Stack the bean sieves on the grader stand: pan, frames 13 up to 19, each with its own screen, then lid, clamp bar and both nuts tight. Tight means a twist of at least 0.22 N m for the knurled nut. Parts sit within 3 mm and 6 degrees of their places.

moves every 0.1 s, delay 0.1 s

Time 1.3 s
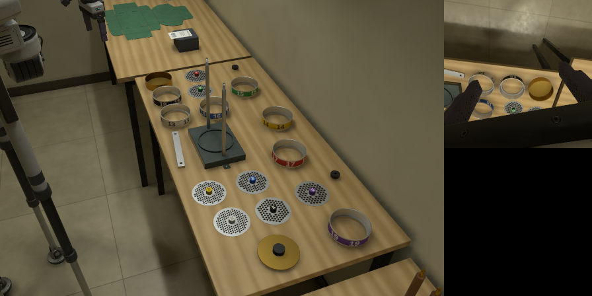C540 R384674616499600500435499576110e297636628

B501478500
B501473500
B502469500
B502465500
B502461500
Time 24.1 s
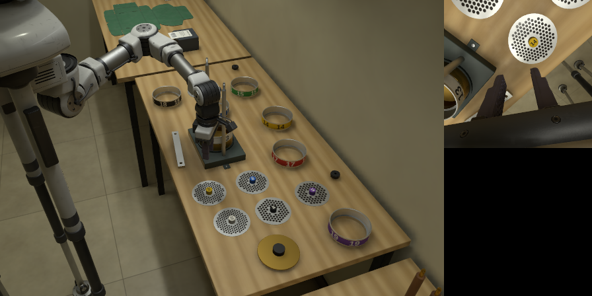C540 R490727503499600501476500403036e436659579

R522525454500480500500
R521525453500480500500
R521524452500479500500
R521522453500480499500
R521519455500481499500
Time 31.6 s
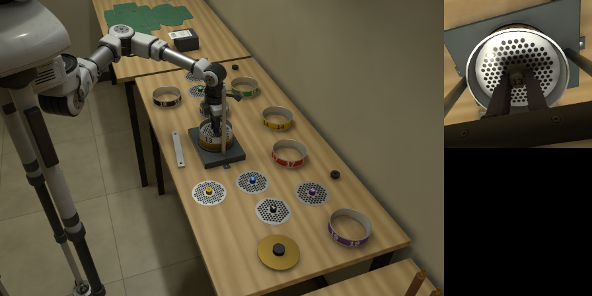C540 R494741556500600500532500405020e412666591

R500503500
hold
R500501500500500500500
hold
R500501500500500500516
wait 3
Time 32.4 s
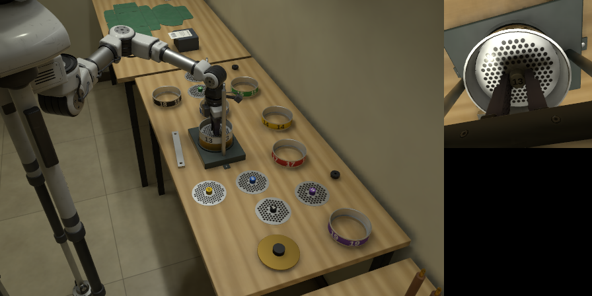C540 R494742556500600501532501405020e413667591

hold
hold
R500499500
R500492500
R500481501500501500500
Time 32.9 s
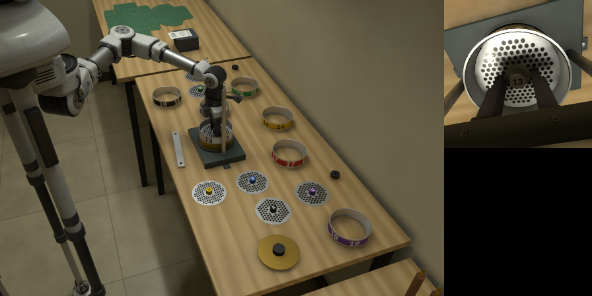C540 R494742556500600501532501405036e413667591

R502468501500504500500
R503460501500508500500
R505463503500512500500
R507472504500516500500
R509480504500518500500
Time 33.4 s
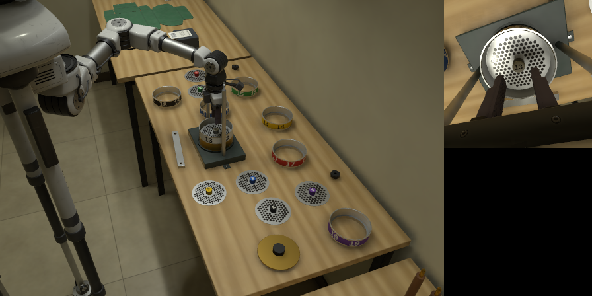C540 R496727557500600501523501403036e412659591

R510485504500519500484
R511487505500518500500
R511489506500518500500
R512490507500518500500
R514492508500519500500
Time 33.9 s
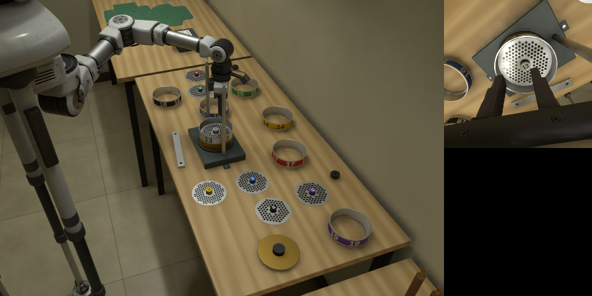C540 R501719559500600501490501400036e416656589

R518494510500519500500
R523498512500518500500
R527504514500517500500
R527509514500515500500
R520510511500511499500
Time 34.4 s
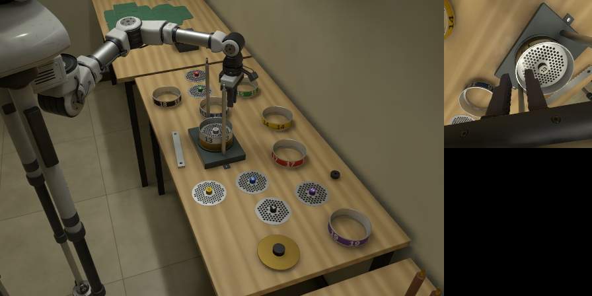C540 R511717565500600501459500409020e424657586

R512507506500507499500
R505504503500504499500
hold
hold
hold
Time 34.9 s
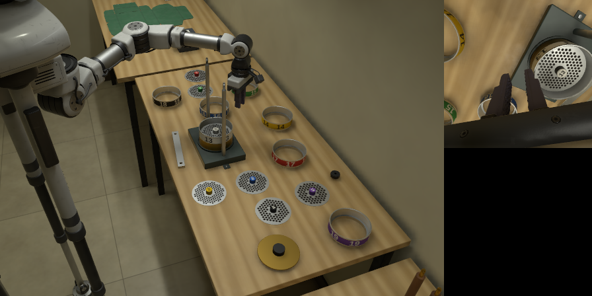C540 R518720568500600500448500415020e428660584

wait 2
B504500500
B516500500
B532500500
R502502501500500501500 B547500500
B554501500
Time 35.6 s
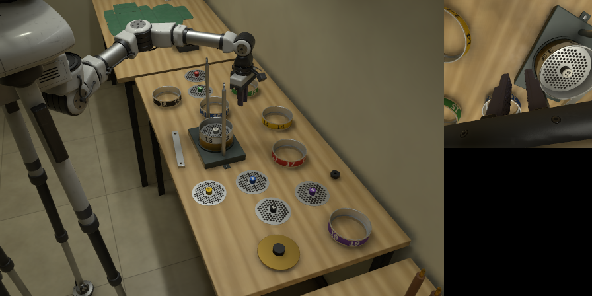C540 R522719571501600501448501415020e433660588

B554501500
R499500500 B546500500
B532500500
B515500500
hold
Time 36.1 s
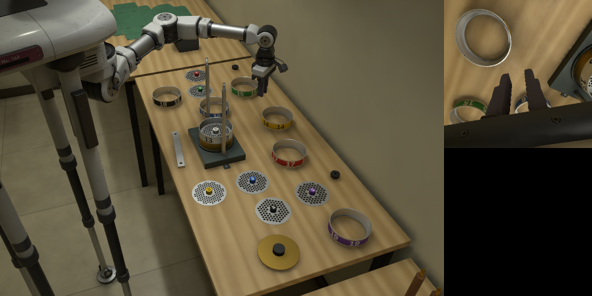C540 R541720588500600500448500415020e452660603

hold
hold
hold
hold
hold
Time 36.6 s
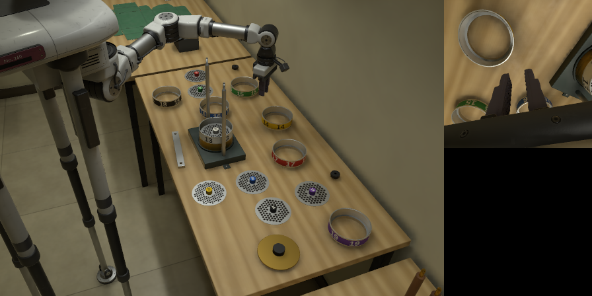C540 R541720588500600501448501415020e452660604

R503503501500503500500
R507508503500506500500
R511516504500510500500
R512522505500514500500
R510529503500517500500
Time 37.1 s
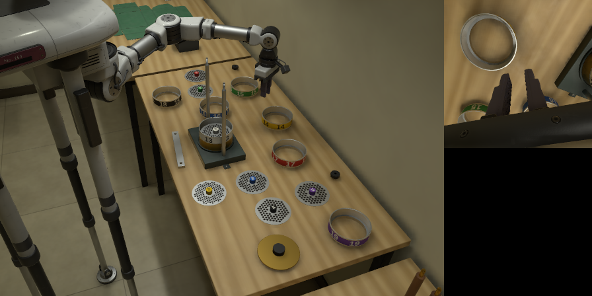C540 R544723589500600501441501419020e454662603

R507533500500517500500
R502536497500516500500
R499533496500514499500
R498525496500510499500
R498516497500506500500
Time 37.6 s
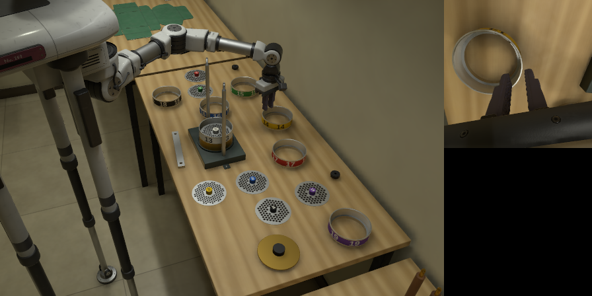C540 R547739588500600501421500439020e458670601

R499508498500503500500
hold
hold
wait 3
R501500499
hold
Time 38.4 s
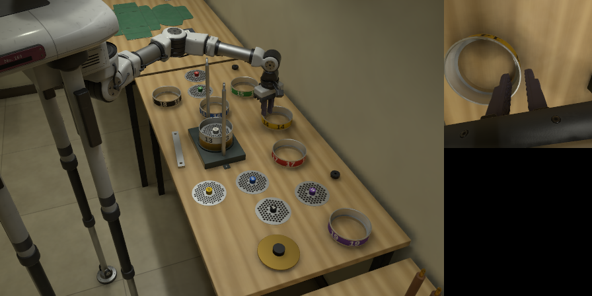C540 R546744588500600501417500444020e457673601

R500500499
hold
hold
R499508500
R498516500
R498521501
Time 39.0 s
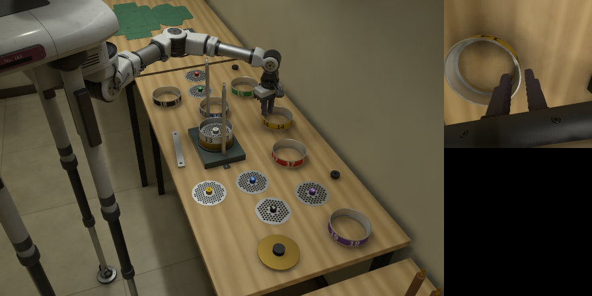C540 R546745587500600501417500444020e457673601

R499521501
R500519500
R500516500
R500510500
R500506500501500500500
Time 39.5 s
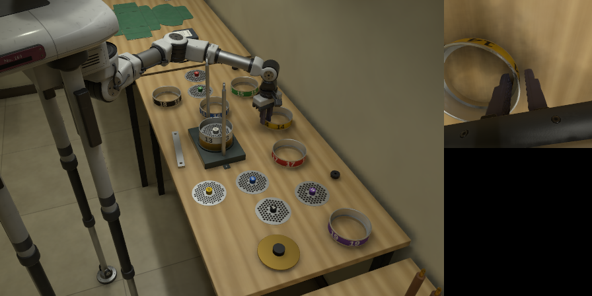C540 R545755587500600500417500444020e458678600

hold
hold
hold
R500500501500500500480
hold
R500500500
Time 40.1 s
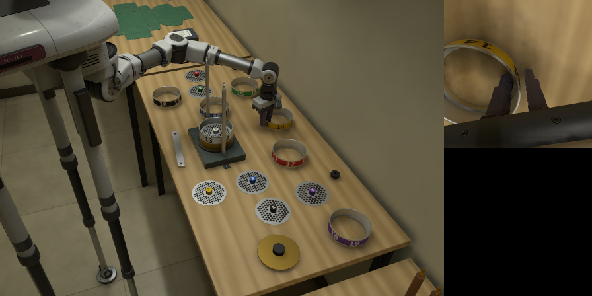C540 R545756588500600501417501444020e458679600

hold
hold
hold
R500496500
R500488500
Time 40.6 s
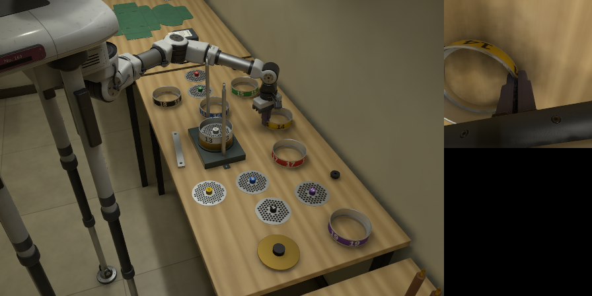C540 R545756587500600501417501444003e458679600

R500475501
R499461502500501499500
R498452502500503499500
R497448503500505500500
R495450503500507500500
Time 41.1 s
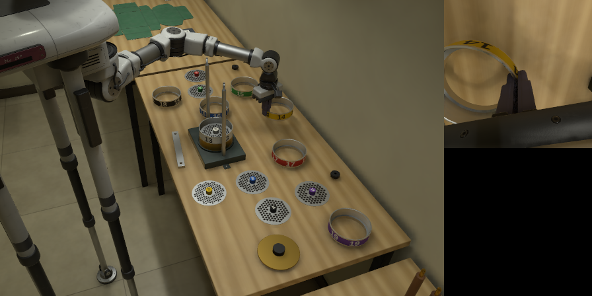C540 R545742588500600501416501445003e456671602

R494454502500509500500
R493464501500508500500
R494475501500506500500
R496486501500503500500
hold
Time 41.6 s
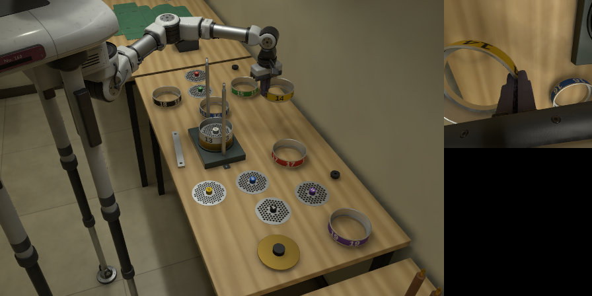C540 R542721589500600501410501456003e453660604

hold
hold
hold
B498500500
B490500500
B476500500
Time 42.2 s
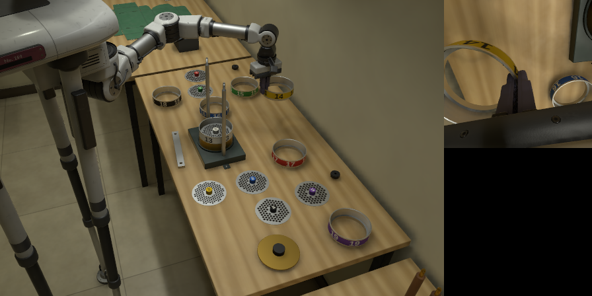C540 R542720589500600501410500457003e452660604

B460500500
B448500500
B444499499
B447499499
B457500500
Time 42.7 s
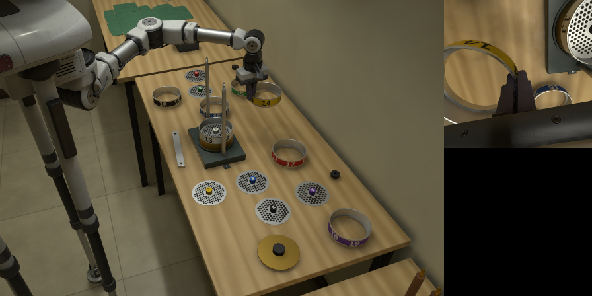C540 R526720576500600501410500457003e437660591

B473500500
hold
hold
hold
hold
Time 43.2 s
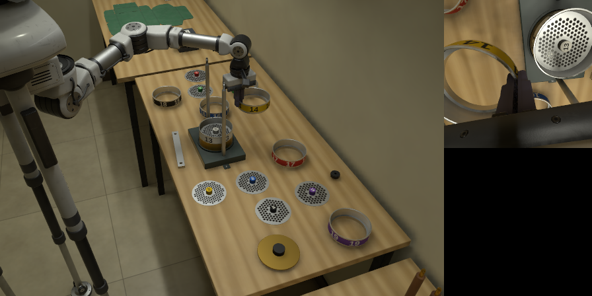C540 R517720568500600501410500457003e427660582

hold
hold
hold
R496490500500502500500
R490478498500504500500
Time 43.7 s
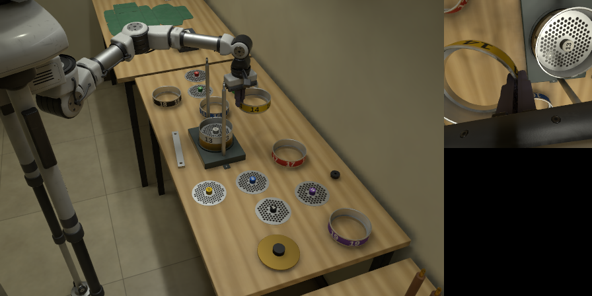C540 R517720568500600501410500457003e428660583

R479465495500505499500
R469460492500505500500
R462465487500504500500
R459477482500503500500
R460492479
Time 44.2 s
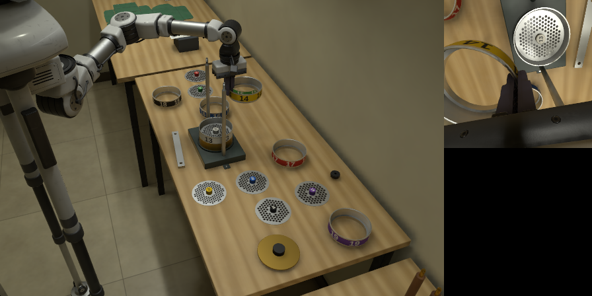C540 R505705565500600501407501464003e417651586

R462505478500501501500
R465521479500501501500
R470534481
R476544486499501500500
R482546489
